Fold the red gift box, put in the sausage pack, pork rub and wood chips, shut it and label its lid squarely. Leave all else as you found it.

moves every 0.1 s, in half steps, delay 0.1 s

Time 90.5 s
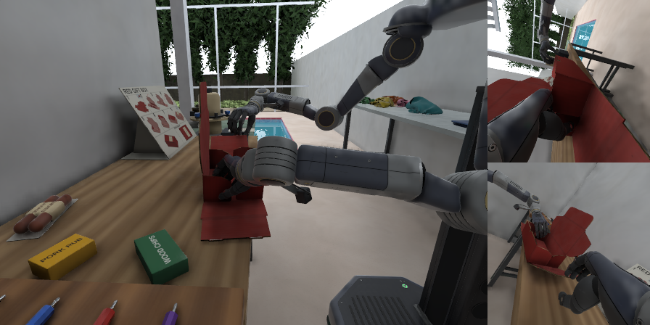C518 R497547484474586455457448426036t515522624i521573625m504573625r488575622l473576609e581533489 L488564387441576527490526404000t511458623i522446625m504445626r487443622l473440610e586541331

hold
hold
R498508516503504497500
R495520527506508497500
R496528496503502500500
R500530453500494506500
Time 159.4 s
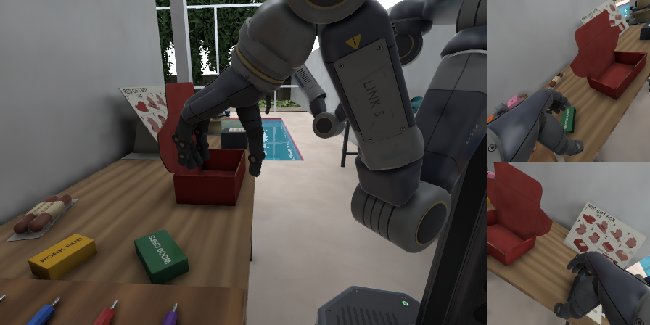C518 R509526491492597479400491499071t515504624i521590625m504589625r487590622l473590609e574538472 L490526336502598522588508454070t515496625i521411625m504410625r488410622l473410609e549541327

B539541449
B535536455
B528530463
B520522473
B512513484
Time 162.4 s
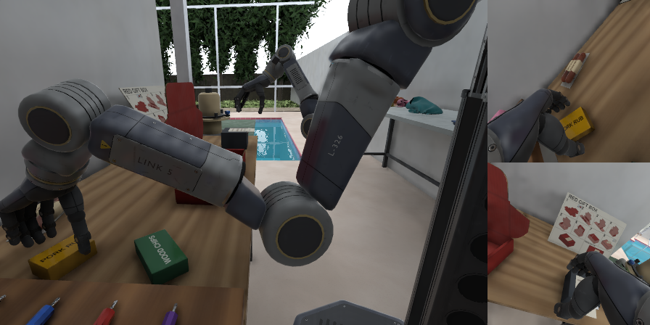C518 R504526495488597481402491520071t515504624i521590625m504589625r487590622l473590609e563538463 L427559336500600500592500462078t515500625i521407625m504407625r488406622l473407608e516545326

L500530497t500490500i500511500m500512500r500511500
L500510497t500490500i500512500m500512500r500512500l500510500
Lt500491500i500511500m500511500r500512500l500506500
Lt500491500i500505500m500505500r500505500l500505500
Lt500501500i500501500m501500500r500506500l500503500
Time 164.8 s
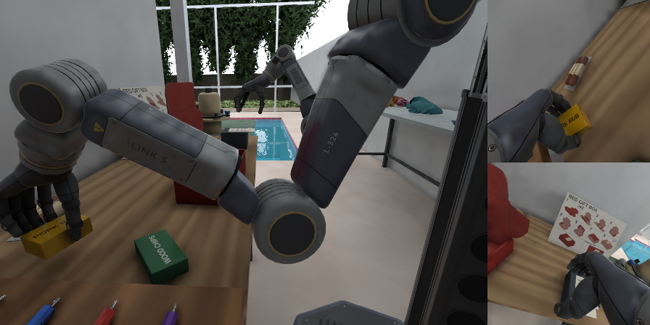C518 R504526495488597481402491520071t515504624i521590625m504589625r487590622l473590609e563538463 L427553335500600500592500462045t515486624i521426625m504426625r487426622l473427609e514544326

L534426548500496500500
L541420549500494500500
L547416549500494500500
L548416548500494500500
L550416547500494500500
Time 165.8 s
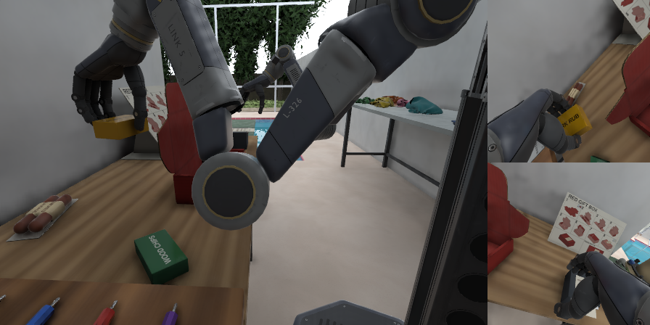C518 R504526495488597481402491520071t515504624i521590625m504589625r487590622l473590609e563538463 L448514360499600500595501470045t515486624i521426625m504426625r487426622l473427609e496530321

L548438545501496499500e444374429
L558438558501494499500e445360453
L563448564501494499500e452360485
L564464571501494499500e459378514
L567482580501494499500e465390541
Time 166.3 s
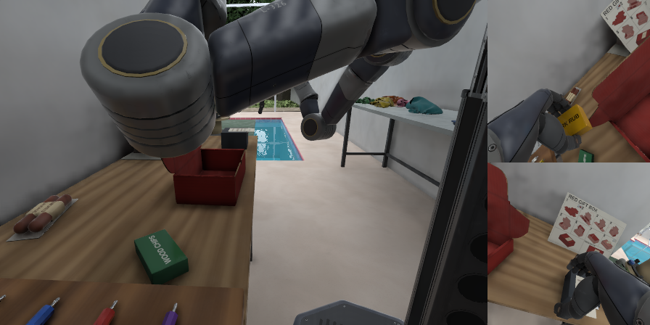C518 R504526495488597481402491520071t515504624i521590625m504589625r487590622l473590609e563537463 L462499373499600499597501475045t515486624i521426625m504426625r488426621l473427609e482497306

L564504582501494499500e473402556
L559528582501494499500e481414559
L553546579501494499500e487428565
L547554576501494499500e492432571
L540562575503494500500e499438578
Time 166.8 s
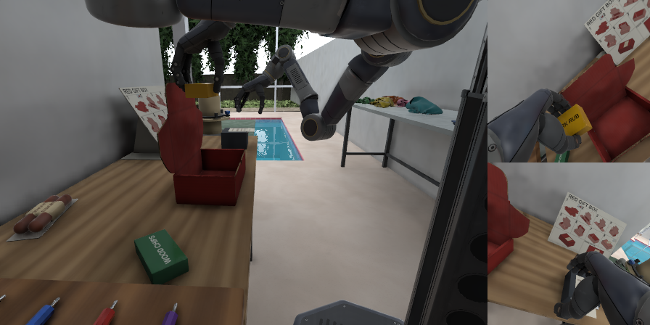C518 R504526495488597481402491520071t515504624i521590625m504589625r487590622l473590609e563538463 L478503396500600499598500481045t515486624i521426625m504426625r488426621l473427609e475471321

L533566573503494500500e505450586
L521570571501494499500e503486588
L505576569501494499500e501522582
L491584561503494500500e501546571
L483590549501494501500e500550552
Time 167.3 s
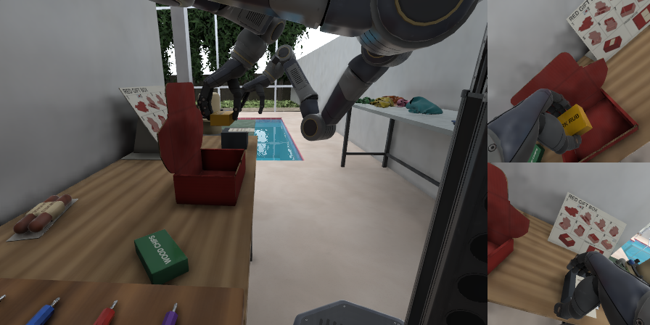C518 R504526495488597481402491520071t515504624i521590625m504589625r487590622l473590609e563538463 L485523417500600499599500486045t515486624i521426625m504426625r488426621l473427609e476464344

L483594535500496500500e502552540
L488592519501496501500e502566528
L494582508501496501500
L499566501
L500554497
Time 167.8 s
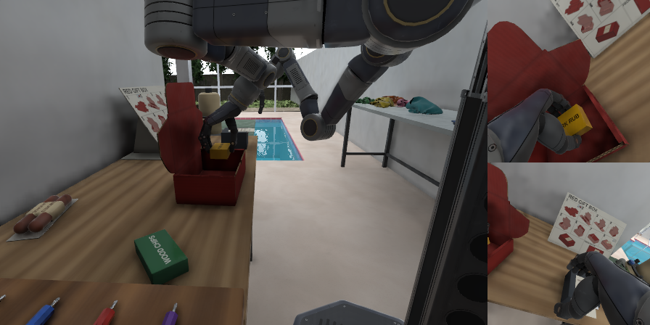C518 R504526495488597481402491520071t515504624i521590625m504589625r487590622l473590609e563538463 L482547426500600499600500491045t515486624i521426625m504426625r488426621l473427609e476479354

L500548497
L500546497e504522507
L500546497e504520507
L502536496e503518503
L503516497
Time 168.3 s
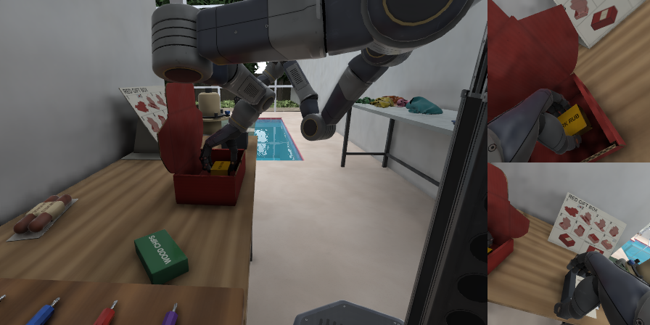C518 R504526495488597481402491520071t515504624i521590625m504589625r487590622l473590609e563538463 L482562426500600500600500491045t515486624i521426625m504426625r488426621l473427609e477487355

hold
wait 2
L500498497t499491499i499505500m500502500r500501500
Lt500497500i500502500m500501500r500501500
Lt500501500i500499500m500499500r500499500l500499500
Lt500502500i500498500m500498500r500498500l500497500
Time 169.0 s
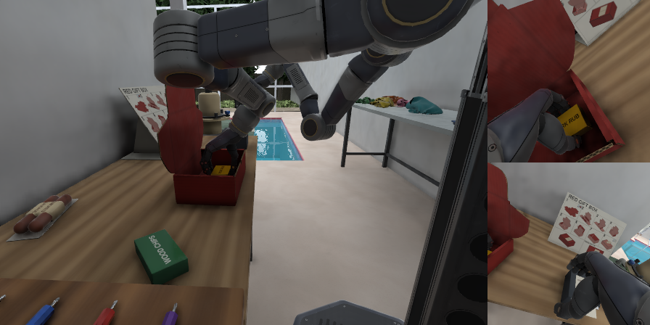C518 R504526495488597481402491520071t515504624i521590625m504589625r487590622l473590609e563538463 L482564426500600500600500491047t515487625i521426626m504425626r488426621l473427609e478488355

L501498499t500503500i500497500m500496500r500496500l500496500
L501492499t500504500i500496500m500496500r500495500l500495500
L500468497t500510500i500487500m500488500r500487500l500484499
L500442497t500514500i500482500m500482500r500482500l500480497e495466494
L500418494501494499500t500510500e495454494
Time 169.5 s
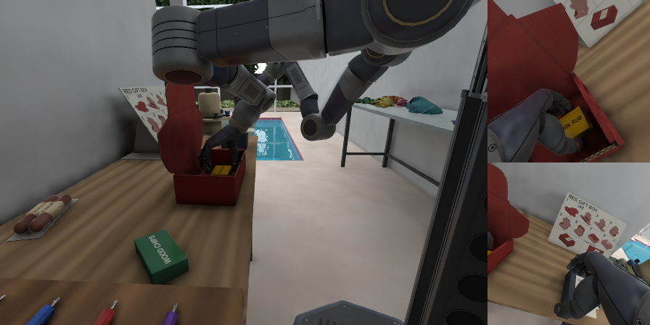C518 R504526495488597481402491520071t515504624i521590625m504589625r487590622l473590609e563538463 L482559426500600500600500491065t515495625i521415626m504415626r488415622l473413609e477487355

L500404486500490500500i500493499e495452491
Re500502500 L501406463500484500500e494456479
L502418441500478500500e494460467
L499434421500476500500r499499500e493462452
L497448409500476500500e497442442
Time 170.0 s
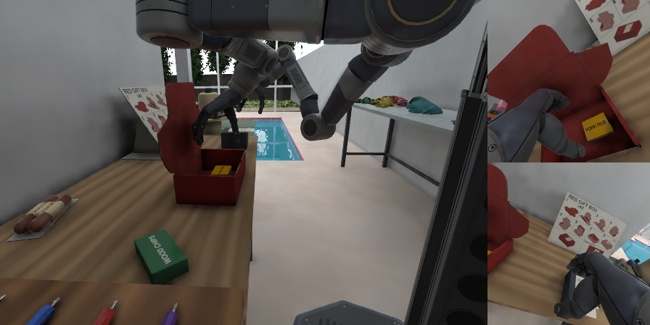C518 R504526495488597481402491520071t515504624i521590625m504589625r487590622l473590609e563538463 L482535417500600500600500505084t515503625i521404625m504404626r488404621l473403606e475475349

L493458402499476499500e505422435
L489466401499476499500e509436428
L482474399500476500500e509464417
L476478399500476500500e512480408
L470480399499474499500
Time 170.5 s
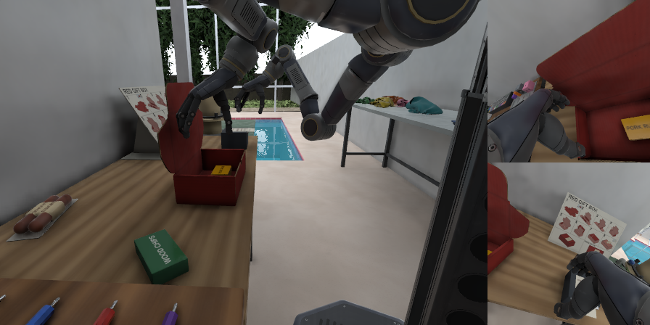C518 R504526495488597481402491520071t515504624i521590625m504589625r487590622l473590609e563538463 L478525391500600501596500528084t515503625i521404625m504404626r487403621l473403606e476460329

L467484401499476499500e518516406
L463492403500476500500e521538406
L456502404500476500500e529532409
L450516409499476501500e533518425
L446528419499476501500e531508440
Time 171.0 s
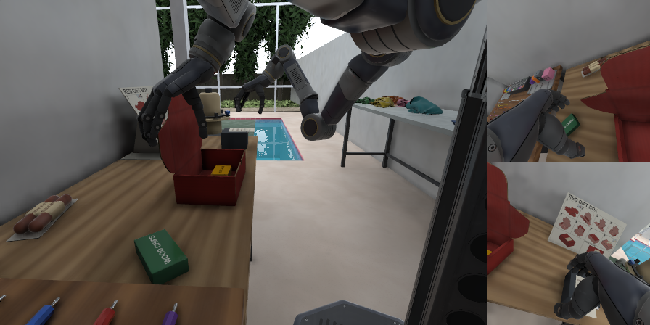C518 R504526495488597481402491520071t515504624i521590625m504589625r487590622l473590609e563538463 L467523364500600500587500549084t515503625i521404625m504404626r487403621l473403606e483464302

L440544433500480500500e525502460
L436560444500484500500e515514475
L443570449e512532475
L459572451e513534476
L503558445e526528464
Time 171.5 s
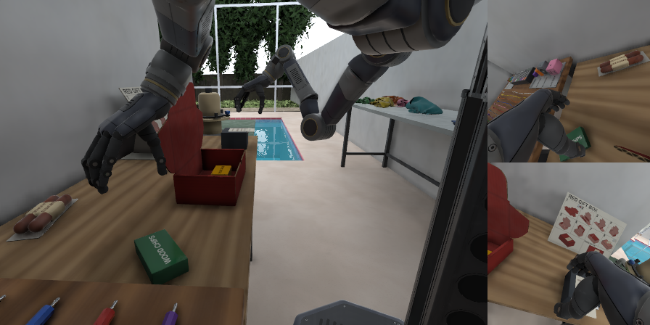C518 R504526495488597481402491520071t515504624i521590625m504589625r487590622l473590609e563538463 L452538348501600500579500561084t515503625i521404625m504404626r487403621l473403606e489468291

L548542443e541532450
L566546451501498501500e539530454
L562558464
L537564481500500500500
L514558492
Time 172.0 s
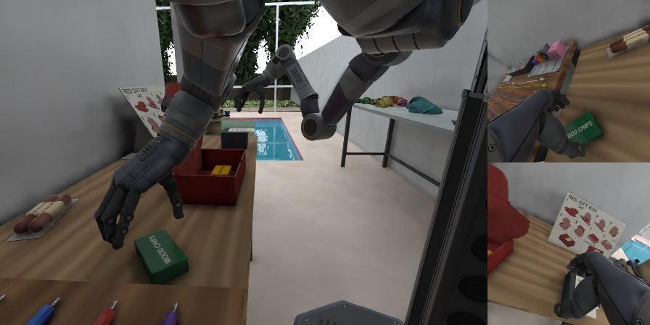C518 R504526495487597481402491520071t515504624i521590625m504589625r487590622l473590609e563537463 L463553336500600500579500561084t515503625i521404625m504404626r487403621l473403606e498477280

L503536497
hold
hold
hold
hold
L501522499t500497500i500506501m500504500r500505500l499501501e494510508
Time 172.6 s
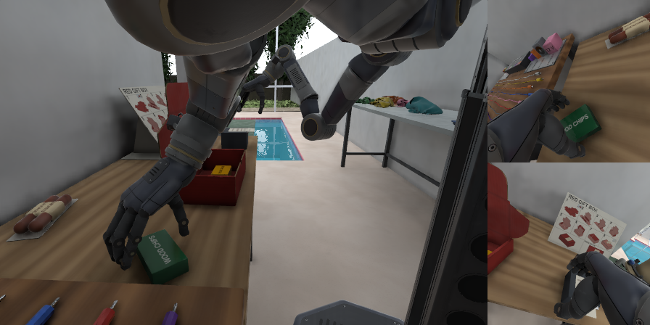C518 R504526495488597481402491520071t515504624i521590625m504589625r487590622l473590609e563538463 L464559336500600500579500561084t515503625i521404625m504404626r487403621l473403606e498482280

L503540500t500489500i500513501m500511500r500512500l500508503e490516512
L503530500i500512500m500512500r500512500l500509503e494516508
Lt500490500i500509500m500512500r500512500l500512502
Lt500490500i500510500m500512500r500512500l499509500
Lt500490500i500505500m500505500r500505500
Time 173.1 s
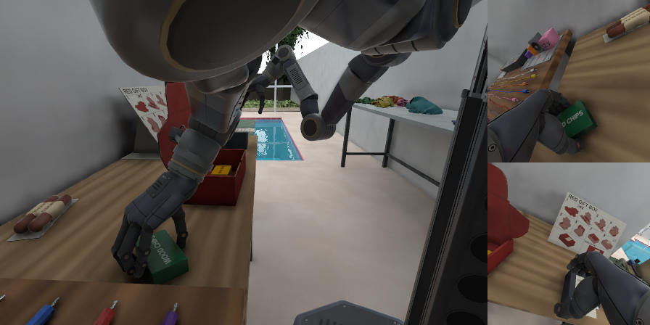C518 R504526495488597481402491520071t515504624i521590625m504589625r487590622l473590609e563538463 L464565336500600500579500561060t515492625i521418626m504417626r487417622l473415610e497485281

Lt500496500i500506500m500506500r500505500l500500499
Lt500498499i500502499m500501499r501500500l500504499
Lt500494499i500504499m500502499r500501500
L500496497t500488499i500504499r500501500l500504500
L500478497
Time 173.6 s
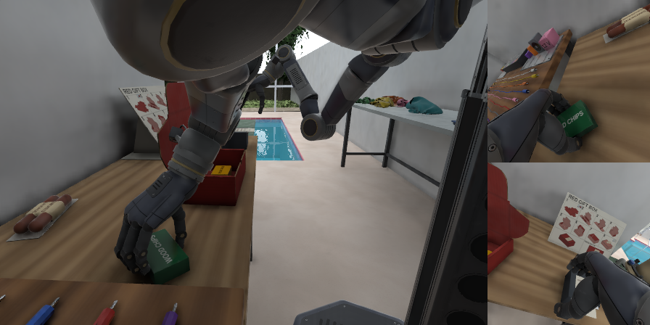C518 R504526495488597481402491520071t515504624i521590625m504589625r487590622l473590609e563538463 L464565336500600500579500561052t516489624i521423625m504423625r488423622l473424609e497484281

L500458497t500487499i500507499m500504499l500503500
L500450497t499488499m500505499l500501500
L501452499
L501470499r500502500l500501500e500480500
hold
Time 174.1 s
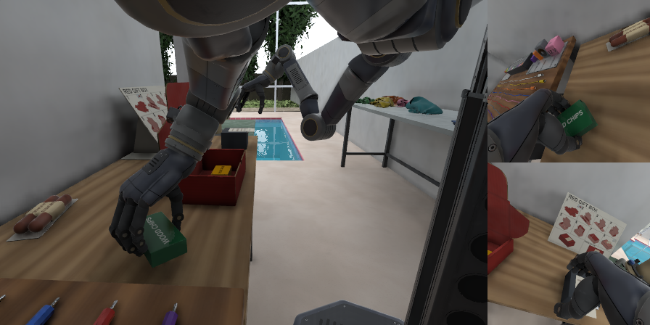C518 R504526495488597481402491520071t515504624i521590625m504589625r487590622l473590609e563538463 L464555336500600500579500561050t516488625i521423625m504423625r487423622l472425609e498479279

hold
L500502497500500500500
L499496499
L493472510
L487444524
